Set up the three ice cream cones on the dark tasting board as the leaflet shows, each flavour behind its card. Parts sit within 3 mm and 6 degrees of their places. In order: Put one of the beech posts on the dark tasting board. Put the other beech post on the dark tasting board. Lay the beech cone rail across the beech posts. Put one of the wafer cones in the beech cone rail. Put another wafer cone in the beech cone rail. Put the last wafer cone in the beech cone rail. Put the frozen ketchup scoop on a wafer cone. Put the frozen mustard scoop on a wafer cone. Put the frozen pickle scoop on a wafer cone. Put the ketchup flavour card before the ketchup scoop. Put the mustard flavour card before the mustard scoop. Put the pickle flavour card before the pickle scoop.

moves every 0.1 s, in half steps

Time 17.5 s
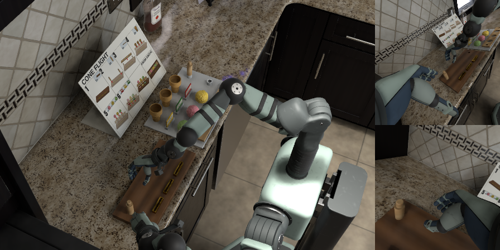C552 R465846463478590463414499550040t512513604i517565605m503565605r490566602e545782508 L481812400530591529570500429080t513510603i518411604m503410605r489410602e526796331

R541492601500518500500i500501500
R540492602500516500500
R540494604500516500500
R540492604500516500500e543498567
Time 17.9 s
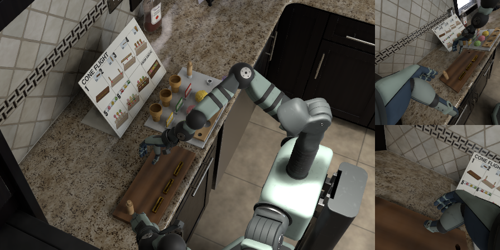C552 R472844485473590466420499561040t512513604i517566605m503566605r490566602e554779523 L481812400530591529570500429080t513510603i518411604m503410605r489410602e526796331

R540492602500516500500t500499500m500501500r500501500
R540492602500516500500
R540492602500516500500
R540492604500516500500
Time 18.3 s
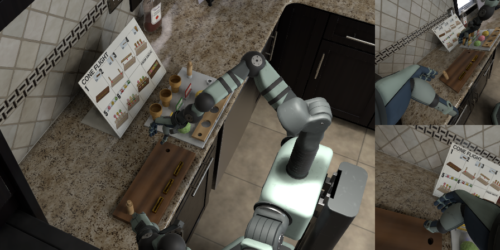C552 R480843506469590469428499569042t512512604i517566605m503567605r490567602e565778537 L481812400530591529570500429080t513510603i518411604m503410605r489410602e526796331

R540494604500516500500i500501500
R542494605500516500500e558514548
R540492602500516500500t500499500r500501500
R540492602500516500500
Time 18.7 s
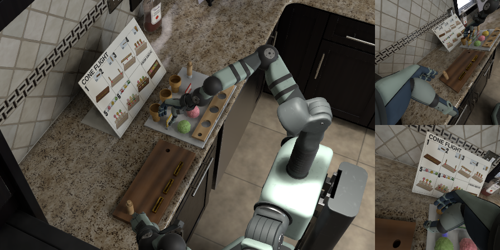C552 R487842528465590473437499577042t512512604i518567605m503567605r490567602e577780547 L481812400530591529570500429080t513510603i518411604m503410605r489410602e526797331

R540492602500516500500m500501500
R540492602500516500500
R540494604500516500500i500501500
R540492604500516502500e551522525
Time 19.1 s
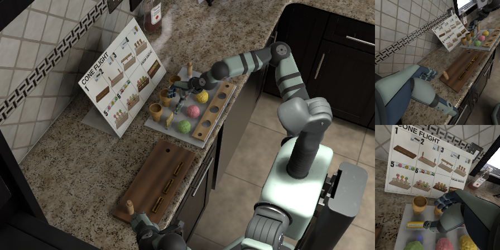C552 R495840550462590477446499584043t512511604i518567605m503567605r490568602e590783554 L481812400530591529570500429080t513510603i518411604m503410605r489410602e526796331

R540492602498516502500t500499500r500501500e547526523
R542494603498516500500
R540494602500516500500
R540492602500518500500
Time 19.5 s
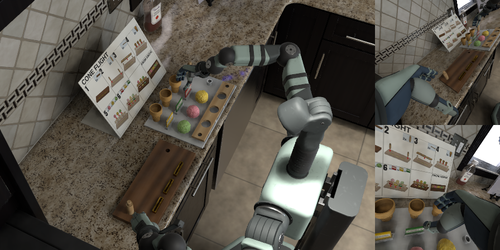C552 R503839572459589481456500590044t512511604i518568605m503568605r490568602e599787558 L481812400530591529570500429080t513510603i518411604m503410605r489410602e526796331

R539492600500518500500i500501500m500501500
R539494600500522500500
R539498596500524502500
R538502592500520500500
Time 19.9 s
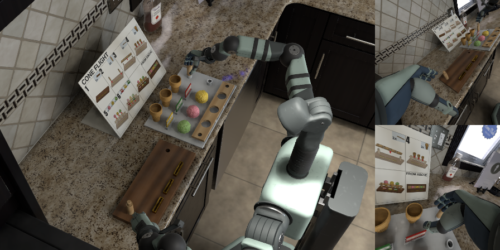C552 R510838594457589487471500596045t512511604i518568605m503568605r490569602e604789559 L481812400530591529570500429080t513510603i518411604m503410605r489410602e526796331

R535508586500512500500
R531516581
R530524575502504500500
R524524558502504500500
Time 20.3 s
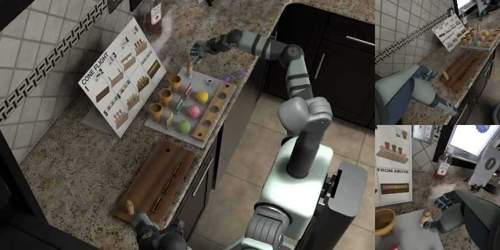C552 R516842611456589489475500597045t512511604i518568605m503568605r490569602e604791560 L481812400529591529570500429080t513510603i518411604m503410605r489410602e526796331

R517520539500504500500
R510510517
hold
hold
